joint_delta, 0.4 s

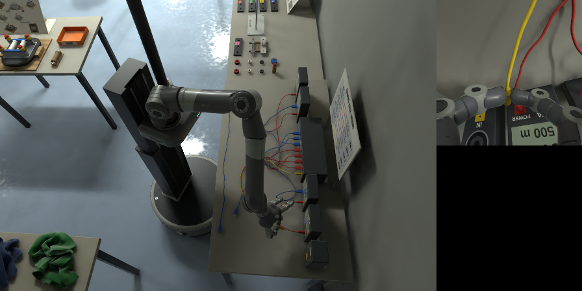R joints -14 71 -44 98 -58 -52 10, 693 -162 82, 43 7 -90, -1 100 7, 4, tips 0 -16 159, 30 125 156, 0 11 161, -30 126 156. Torso joints 918. Base. Camera 731 -588 1507, -30 42 -86, 89 45 -8

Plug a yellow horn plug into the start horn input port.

R631575484286419382506496t500507495i500500500m500488493r500499501 B500500500
